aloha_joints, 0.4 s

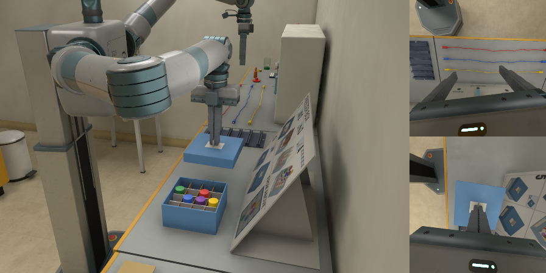R joints 97 53 -90 128 -83 91 -2, 472 -239 138, -1 2 -100, 98 -22 -1, 2. L joints -33 128 30 99 120 -77 26, 561 448 242, 0 0 -100, 0 100 0, 128. Torso joints 733. Base. Camera 520 -1123 539, -8 91 -40, 100 8 -1
[-0.578, 2.236, 0.515, 1.729, 2.095, -1.336, 0.452, 1.00, 1.694, 0.927, -1.569, 2.235, -1.442, 1.585, -0.041, 0.01, 0.733, 0.000, 0.000, 0.000]

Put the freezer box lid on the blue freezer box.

[-0.579, 2.238, 0.516, 1.727, 2.096, -1.337, 0.451, 1.00, 1.701, 1.262, -1.561, 2.199, -1.401, 1.635, -0.438, 0.00, 0.732, 0.000, 0.000, 0.000]
